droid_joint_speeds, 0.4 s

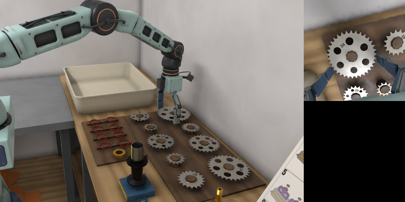R joints -18 71 4 49 -4 61 19, 664 227 24, 0 0 -100, 3 -100 0, 138. Torso joints 433. Base. Camera 171 -753 574, 36 84 -41, 93 -38 3

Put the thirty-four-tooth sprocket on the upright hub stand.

[0.00, 0.01, 0.00, -0.01, 0.00, 0.00, 0.00, 0.08, 0.000, 0.000, 0.000, 0.000]
